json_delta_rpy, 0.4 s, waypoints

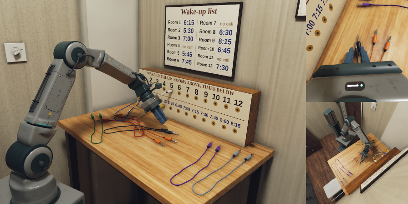R 588 -233 59, 6 -64 -77, -100 -10 0, 22. Camera -378 -719 497, 83 47 -31, 49 -87 2

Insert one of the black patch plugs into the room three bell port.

{"arm": {"position": {"x": 4.6, "y": 0.3, "z": -41.5}, "rotation": {"roll": -0.1, "pitch": 0.0, "yaw": 2.8}}}
